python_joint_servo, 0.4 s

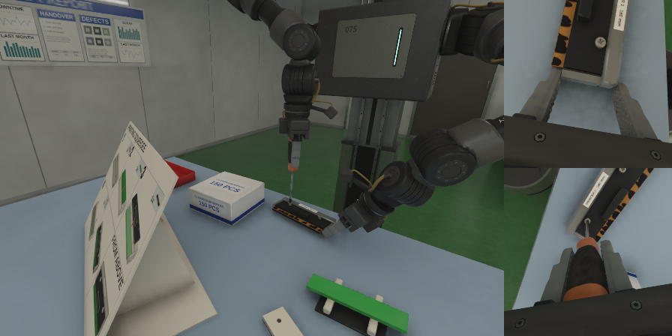R joints 109 3 -127 112 -50 5 -113, 441 -72 159, 0 0 -100, 80 60 0, 29. L joints 71 29 -110 91 -32 8 48, 469 71 18, -10 -60 -79, -98 18 0, 58. Torso joints 801. Base. Camera 1035 232 392, -75 -56 -36, -60 80 0
right.servo_j([1.898, 0.056, -2.223, 1.951, -0.875, 0.090, -1.967])
right.gripper.move(0.029)
left.servo_j([1.239, 0.504, -1.916, 1.588, -0.566, 0.140, 0.840])
left.gripper.move(0.058)
torso.move(0.801)
base.move(0.000, 0.000, 0.000)

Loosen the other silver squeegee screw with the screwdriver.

right.servo_j([1.943, 0.099, -2.202, 2.012, -0.891, 0.105, -1.912])
right.gripper.move(0.000)
left.servo_j([1.240, 0.503, -1.915, 1.587, -0.567, 0.139, 0.841])
left.gripper.move(0.076)
